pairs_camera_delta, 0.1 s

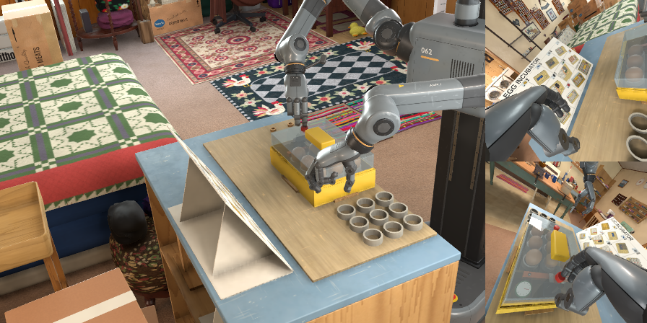R 184 -135 1701, 9 86 51, -11 52 -85, 32, tips 17 22 123, 26 72 125, 6 71 125, -13 40 67. L 214 57 1296, 9 85 52, 96 6 -26, 51, tips 17 -13 124, 27 -80 124, 6 -80 125, -13 -40 67. Base. Camera 1704, -9 -85 -51

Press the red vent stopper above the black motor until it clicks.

R: position x=-4 y=-21 z=-5 rotation rx=+0.1 ry=+0.0 rz=+0.1 grip=+24 thumb thumb_x=+0 thumb_y=-11 thumb_z=+0 index index_x=+2 index_y=+14 index_z=+0 middle middle_x=+0 middle_y=+12 middle_z=+0 ring ring_x=+0 ring_y=+0 ring_z=+0 | L: position x=+0 y=+0 z=+0 grip=-1 thumb thumb_x=+0 thumb_y=+0 thumb_z=+0 index index_x=+0 index_y=+0 index_z=+0 ring ring_x=+0 ring_y=+0 ring_z=+0 | base forward=+0 left=+0 turn_left=+0.0
